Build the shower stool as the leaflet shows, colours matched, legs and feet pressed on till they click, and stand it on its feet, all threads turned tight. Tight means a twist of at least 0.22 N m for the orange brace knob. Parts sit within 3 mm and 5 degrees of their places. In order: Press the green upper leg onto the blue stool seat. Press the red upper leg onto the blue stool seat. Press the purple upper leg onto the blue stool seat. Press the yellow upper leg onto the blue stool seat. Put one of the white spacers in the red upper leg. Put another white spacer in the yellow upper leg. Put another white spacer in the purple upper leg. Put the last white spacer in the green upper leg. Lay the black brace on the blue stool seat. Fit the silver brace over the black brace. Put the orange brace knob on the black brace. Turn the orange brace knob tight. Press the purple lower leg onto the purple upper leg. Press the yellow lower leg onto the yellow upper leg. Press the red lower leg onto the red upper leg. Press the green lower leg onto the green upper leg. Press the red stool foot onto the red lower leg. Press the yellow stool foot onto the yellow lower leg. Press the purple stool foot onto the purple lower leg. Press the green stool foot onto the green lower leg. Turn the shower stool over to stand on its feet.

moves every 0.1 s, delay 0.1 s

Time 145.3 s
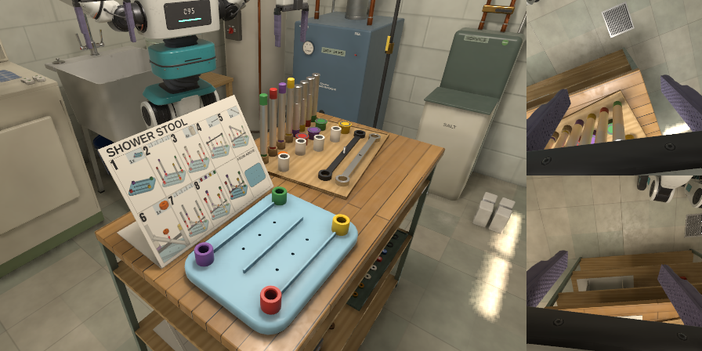C533 R378563541500600500578500562128e311514569 L529581622500600500578500562128e522512697

hold
R500497500 L500497500
R500490500e500490500 L500490500e500491500
R500482500e500482500 L500482500e500482500
R500479500e500479500 L500479500e500478500
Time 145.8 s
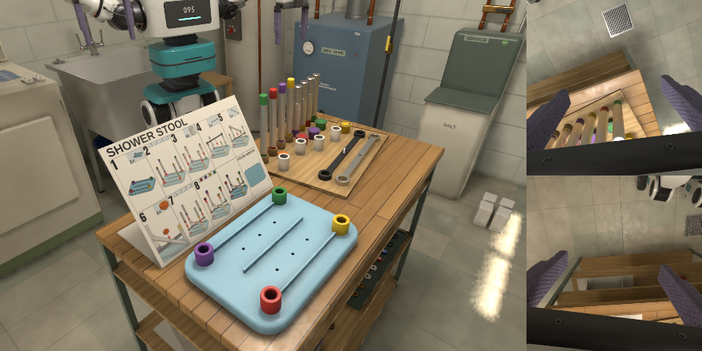C533 R378560541500600500578500562128e311512570 L529578622500600500578500562128e522510697

R500482500e499481499 L500482500e500480500
R500489500e499487499 L500489500e501487500
L500497500
hold
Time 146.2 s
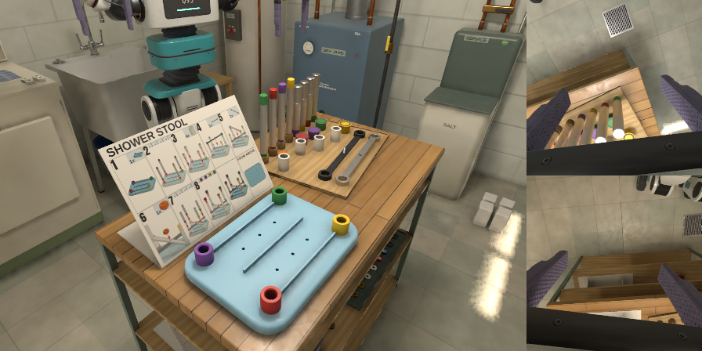C533 R378554541500600500578500562128e311504569 L529572622500600500578500562128e522502697

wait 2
R500499500
hold
R502501501501501499500
R506502503502503496500
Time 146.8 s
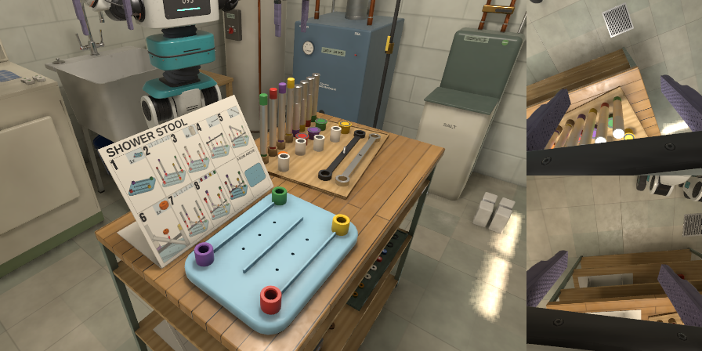C533 R378553541500600500578500562128e311504569 L529572622500600500578500562128e522502697

R510503505504506493500
R515504508506508491500e495506501
R520504511508511489500e495506502
R525502513510514487500e493510500
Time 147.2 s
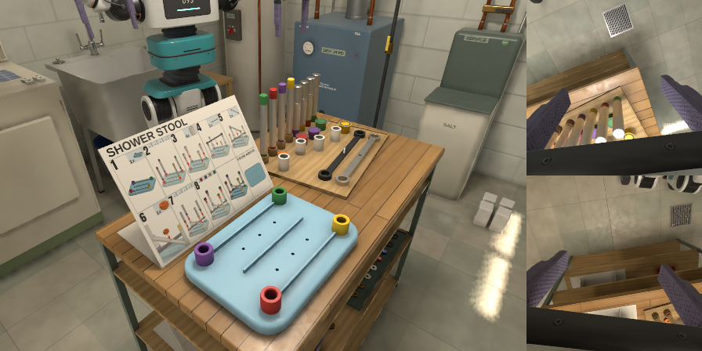C533 R383555543510599505583489555128e310507569 L529572622500600500578500562128e522502697

R530500515513516484500e492514498
R534496517517518482500e491517498
R538491518521521481500e491519497
R541484518525523480500e492522496
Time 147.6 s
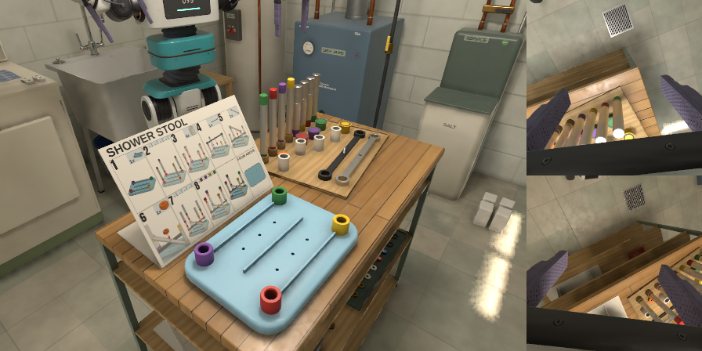C533 R396555550535592519587461529128e307512569 L529572622500600500578500562128e522502697

R543477517530524480500e492523496
R543469514535524481500
R542460509540525481500
R539450502546525481500
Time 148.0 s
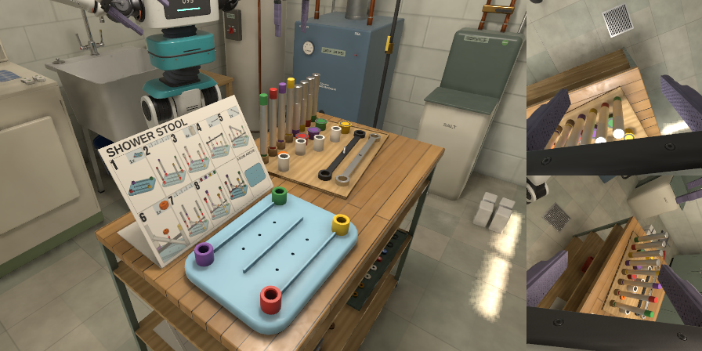C533 R414545557568564535573436475128e304521567 L529572622500600500578500562128e522502697

R535440493553523481500
R529434480558521482500e502526490
R523435466563518484500e504527488
R517442455568514486500e505527487
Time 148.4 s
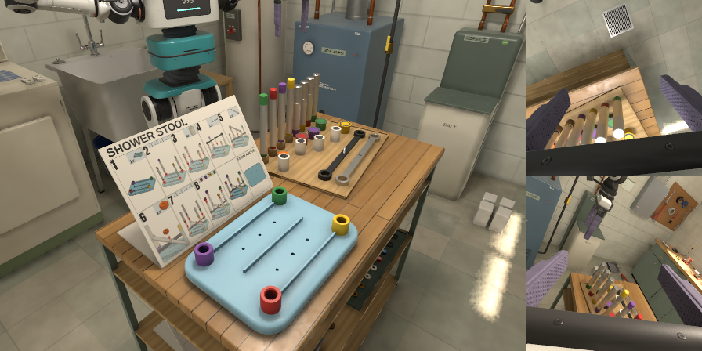C533 R429520554593512536538468413128e303532564 L529572622500600500578500562128e522502697

R514455446572510487500e509526486
R513470440574507489500e511524485
R515490438575503491500e514521484 Le500500500
R519509441576500493500e517518482
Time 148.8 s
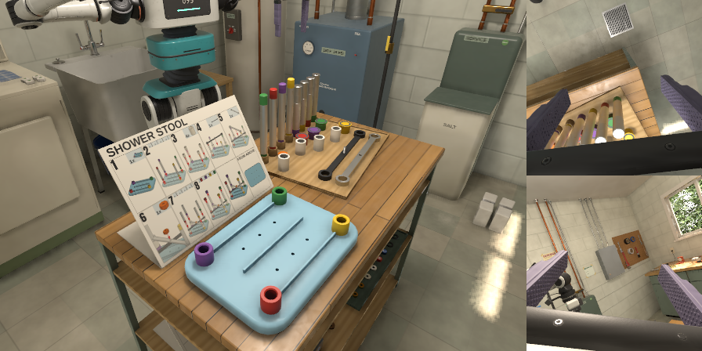C533 R435501532595469507525560424128e306543558 L529571622500600500578500562128e522502697

R526527448577497495500
R531545460576497498500
R534557475572497502500e522509482
R532561489564499505500e524504483
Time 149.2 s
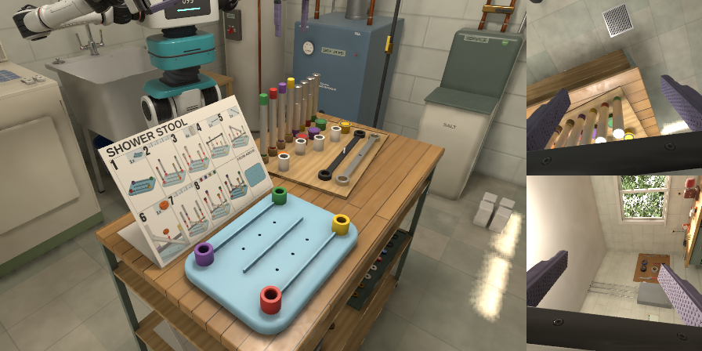C533 R446511510593474474532592523128e314550550 L529572622500600500578500562128e522502697

R524554495552503508500e522500485
R516546499542506510500e520496487
R509540503535508512500e520493488
R504536506531509512500e520493489
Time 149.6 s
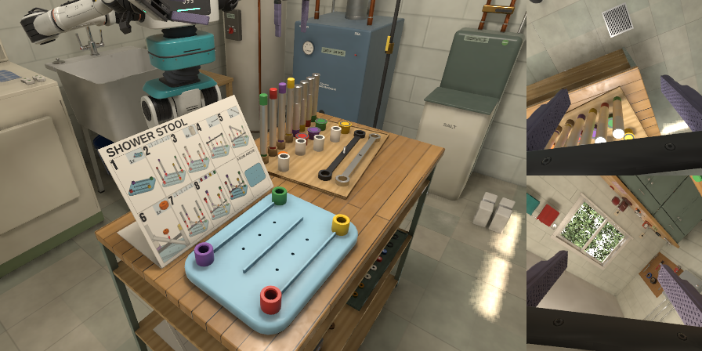C533 R457535507593511464527548584128e324551543 L529572622500600500578500562128e522502697

R500532508527509512500e519493490
R496528508522510513500e517490491
R493524509519510513500e516488492
R490521509516510512500e515489493
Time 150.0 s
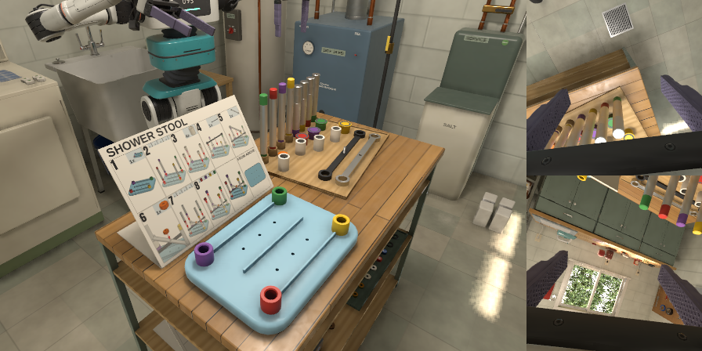C533 R457549510582542462534516593128e331547539 L529572622500600500578500562128e522502697

R488518508514510511500e513490495 Le500501500
R487515508512510511500e513490495
R486511508510509510500e513491496
R487509507507508509500e510491497
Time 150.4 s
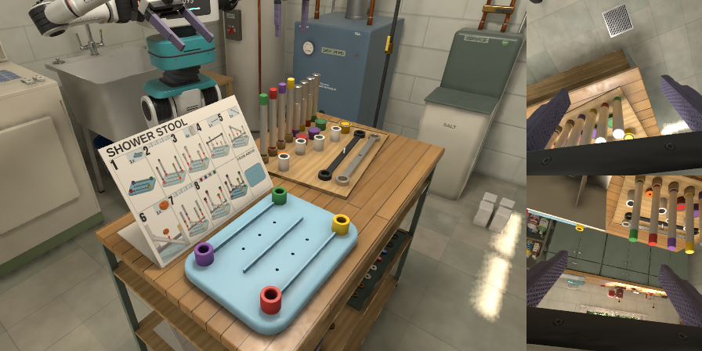C533 R452557514568563462547502588128e337543537 L529571622500600500578500562128e522502697

R488508506506507508500e508491498
R490505505505506506500e506491499
R492503504503505505500
R494502502502504504500
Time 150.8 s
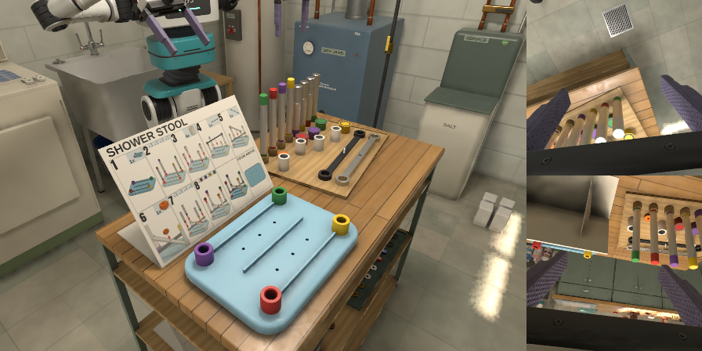C533 R447561517556574462556500583128e340539536 L529572622500600500578500562128e522502697

R496501501
hold
hold
hold
